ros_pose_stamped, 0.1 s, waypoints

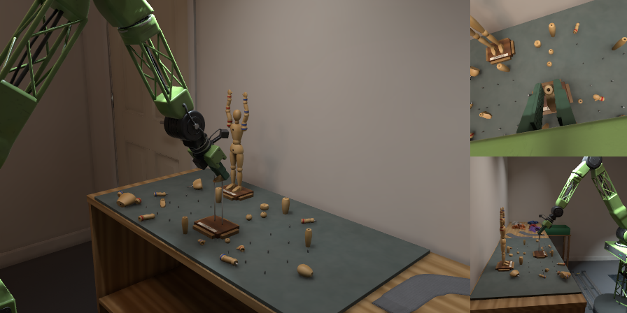R 848 -20 1031, 62 0 -79, 1 -100 0, 19. Base. Camera -25 -1042 1487, 64 71 -28, 75 -67 1
pose: {position: {x: 0.8482, y: -0.0201, z: 1.0306}, orientation: {x: 0.945, y: 0.003, z: 0.326, w: 0.002}}
gripper: {position: 0.0189}
base: {forward: 0.0000, left: 0.0000, turn_left: 0.000}

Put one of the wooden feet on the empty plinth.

pose: {position: {x: 0.8482, y: -0.0201, z: 1.0106}, orientation: {x: 0.946, y: 0.005, z: 0.326, w: -0.004}}
gripper: {position: 0.0000}
